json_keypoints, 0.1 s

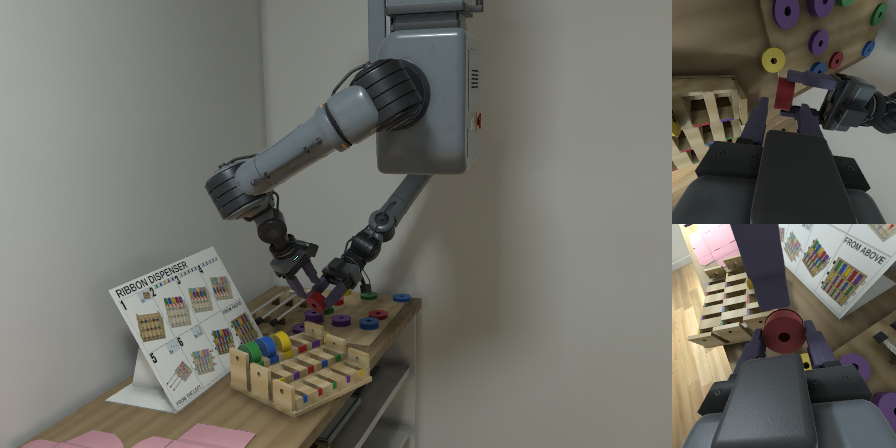R 319 -182 136, 41 74 -53, 88 -48 0, 56. L 339 -146 181, -26 -46 -85, -41 -75 53, 44. Base. Camera -230 1409 677, 29 -94 -20, -96 -29 -3
{"right": {"points": [269.8, -271.7, 199.4, 285.4, -163.9, 136.1, 352.4, -200.9, 136.0]}, "left": {"points": [369.6, -91.4, 283.1, 325.8, -170.2, 197.8, 351.9, -122.7, 164.3]}, "base": [0.0, 0.0, 0.000]}

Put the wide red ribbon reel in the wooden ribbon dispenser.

{"right": {"points": [269.7, -271.7, 199.4, 289.6, -166.4, 136.1, 348.0, -198.6, 136.0]}, "left": {"points": [366.0, -98.7, 269.7, 322.2, -177.4, 184.3, 348.3, -130.0, 150.9]}, "base": [0.0, 0.1, 0.000]}
